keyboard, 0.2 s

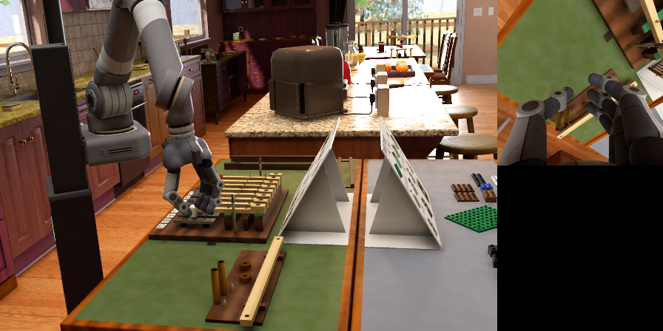R -155 460 1284, 8 100 4, 83 -9 55, 24, tips 0 -24 176, 30 23 179, 0 23 179, -30 22 178. Base. Camera 627, -2 27 96, 100 6 0

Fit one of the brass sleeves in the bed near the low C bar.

> d12 f1 s41 i1 e8
